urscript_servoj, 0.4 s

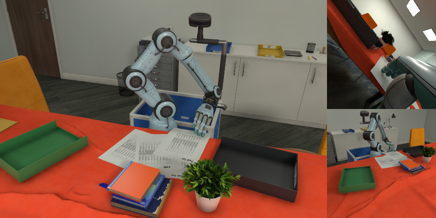R joints -123 -41 72 112 134 -90 -46, 305 233 -14, 47 -23 -85, 88 16 44, 114, tips 18 -13 147, 25 125 148, 5 125 149, -15 125 145, -33 123 122. Camera 1535 404 730, -86 -27 -44, -30 95 1
servoj([-2.1406, -0.7176, 1.2516, 1.9574, 2.3465, -1.5781, -0.8036])
rq_move(0)
set_thumb([0.018, -0.013, 0.147])
set_index([0.025, 0.125, 0.148])
set_middle([0.005, 0.125, 0.149])
set_ring([-0.015, 0.125, 0.145])
set_little([-0.033, 0.123, 0.122])

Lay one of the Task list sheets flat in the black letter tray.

servoj([-2.1367, -0.7309, 1.2230, 1.9701, 2.3463, -1.5909, -0.8277])
set_index([0.025, 0.123, 0.148])
